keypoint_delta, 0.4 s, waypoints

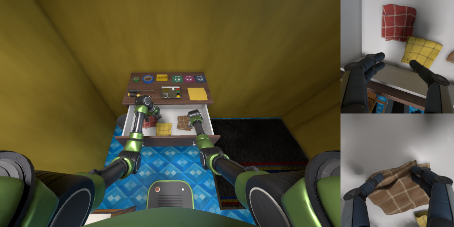R 189 914 542, -3 100 -1, -27 -2 -96, 61, tips 0 -39 145, 12 38 146, -12 39 146. L -140 759 484, -18 98 3, 97 17 16, 53, tips 0 36 145, 12 -35 147, -12 -35 147. Base. Head 0 54. Camera 922, 0 81 58, 100 0 0

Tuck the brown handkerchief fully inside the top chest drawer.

R500501500496500483505501516t500510499i500493500m500492500 L500500500505501501496499500t500500500i500499500m500500500 B500500500
